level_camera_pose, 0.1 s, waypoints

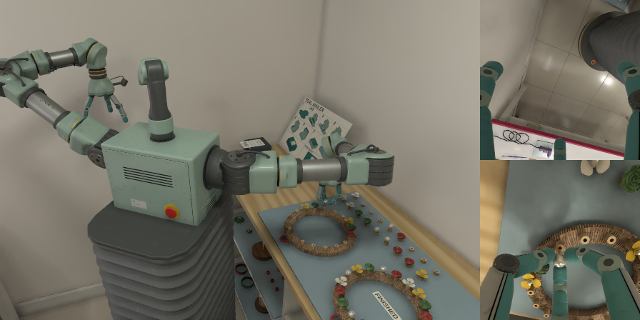R 324 759 1069, 0 100 0, 14 0 -99, 14, tips 0 -16 146, 13 7 146, -12 7 146. L -508 460 1203, 0 100 0, 94 0 -34, 142, tips 0 82 147, 71 -41 147, -71 -41 147. Base. Camera 1657, 0 48 88, 100 1 0
R581690517500600500514500401014t500500500i500500500m500500500 L373615551500600500594500466142t500500500i500500500m500500500 B500500500

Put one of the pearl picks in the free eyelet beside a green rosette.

R581692517500600500514500401001t500505498i495497497m505497497
